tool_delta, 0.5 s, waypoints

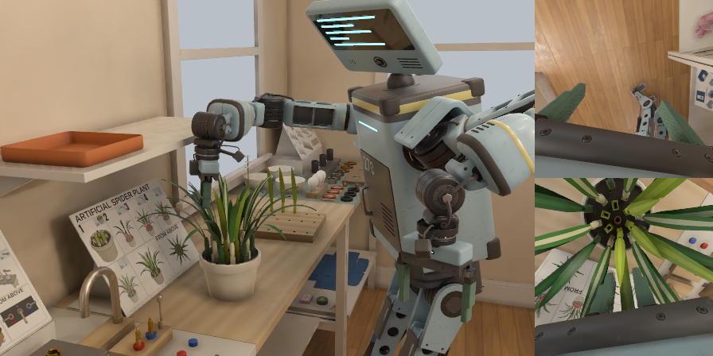R -175 413 1397, -9 100 -2, 26 1 -97, 26. L 292 459 886, 1 100 -2, -71 2 71, 110. Base. Camera 686, 0 24 97, 100 2 0

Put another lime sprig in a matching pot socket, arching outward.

R500500482500499500500 L500500499500500500500 B500500500
